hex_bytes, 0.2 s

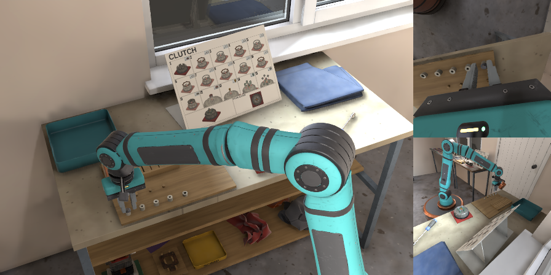R -256 1043 918, 0 100 1, -91 0 -42, 22. Camera 1103, -2 65 76, 100 2 0

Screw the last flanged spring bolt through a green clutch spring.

7A180D82A80380281BCD6
